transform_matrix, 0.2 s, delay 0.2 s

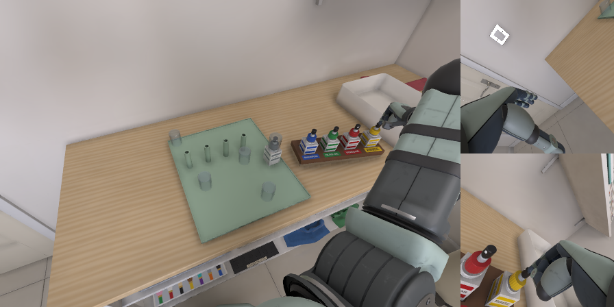R 307 -767 134, 31 -19 -93, 65 -67 35, 0, tips 18 37 67, 15 39 104, 5 37 63, -8 33 56. L 456 328 203, 0 0 -100, -100 0 0, 81, tips 13 10 103, 18 -89 104, 3 -89 105, -11 -90 102. Base. Head -33 48. Camera 117 -40 600, 56 -36 -75, -54 -84 0
right matrix: 0.695 0.650 0.308 0.307 0.714 -0.674 -0.190 -0.767 0.084 0.352 -0.932 0.134; gripper: 0.000; thumb: 0.018 0.037 0.067; index: 0.015 0.039 0.104; middle: 0.005 0.037 0.063; ring: -0.008 0.033 0.056
left matrix: 0.000 -1.000 -0.001 0.456 -1.000 0.000 -0.002 0.328 0.002 0.001 -1.000 0.203; gripper: 0.081; thumb: 0.013 0.010 0.103; index: 0.018 -0.089 0.104; middle: 0.003 -0.089 0.105; ring: -0.011 -0.090 0.102
base: 0.000 0.000 0.000
head: -0.574 0.845

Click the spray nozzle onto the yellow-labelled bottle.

right matrix: 0.699 0.651 0.296 0.307 0.710 -0.681 -0.177 -0.769 0.086 0.334 -0.939 0.134; thumb: 0.018 0.038 0.068; index: 0.015 0.034 0.102
left matrix: 0.000 -1.000 -0.002 0.457 -1.000 0.000 0.000 0.325 0.000 0.002 -1.000 0.204
